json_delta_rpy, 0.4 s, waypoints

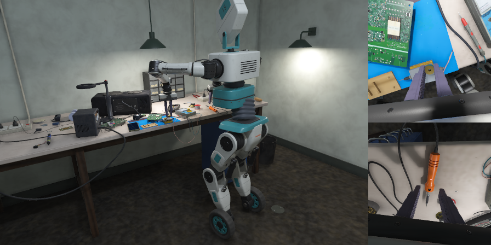R 425 -227 78, 36 -14 -92, 37 93 0, 46. L 476 210 50, 0 0 -100, -41 -91 0, 21. Base. Camera -920 1299 566, 71 -63 -31, -67 -74 -4

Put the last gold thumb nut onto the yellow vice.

{"right": {"position": {"x": 0.0, "y": 0.3, "z": -0.3}}, "left": {"position": {"x": 0.0, "y": 0.0, "z": -1.0}, "rotation": {"roll": 0.1, "pitch": 0.1, "yaw": -5.8}, "grip": 0.24}}
